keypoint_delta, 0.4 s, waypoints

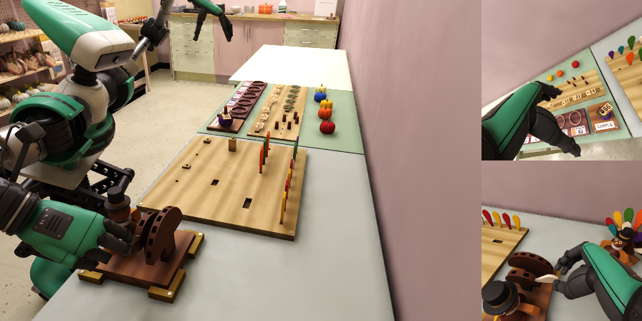R -201 379 364, 22 86 47, 93 -3 -37, 15, tips 14 32 125, 24 63 126, 6 62 125, -10 41 61, -21 39 56. L -97 190 1151, 0 100 0, -100 0 -2, 96, tips 15 12 123, 21 -106 124, 4 -106 125, -13 -107 122, -28 -104 102. Base. Camera 502, 1 52 86, 100 -2 0

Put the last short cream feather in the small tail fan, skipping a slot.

R543450570486523454495519453t501499500i500501499m500501500r500498504l500500502 L500500500 B500500500
